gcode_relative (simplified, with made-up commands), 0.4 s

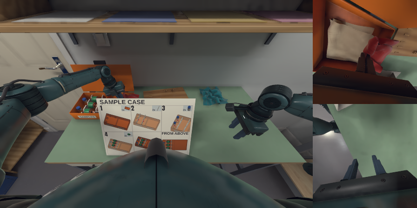R 327 -347 152, -1 1 -100, 99 -10 -1, 42. L 583 222 91, -1 -25 -97, 15 -96 24, 3. Base. Head 0 48. Camera 108 0 576, 67 0 -74, 0 -100 0

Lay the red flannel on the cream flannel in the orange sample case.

T2 G91 G1 X-0.1 Y16.7 Z-18.0 A1.1 B-0.5 C-1.1 S0.6
